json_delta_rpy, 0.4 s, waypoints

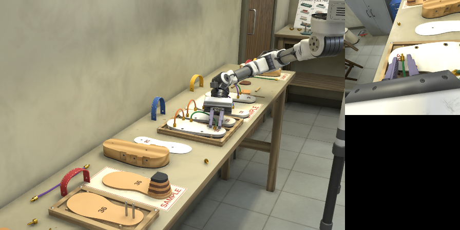R 569 317 45, -21 82 -53, 97 25 0, 24. Base. Camera 74 1677 659, 42 -83 -37, -89 -45 0

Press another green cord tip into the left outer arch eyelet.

{"arm": {"position": {"x": -0.9, "y": -0.3, "z": -0.9}, "rotation": {"roll": -0.2, "pitch": 0.3, "yaw": -1.2}, "grip": 0.00}, "base": {"forward": -0.1, "left": 0.1, "turn_left": 0.0}}
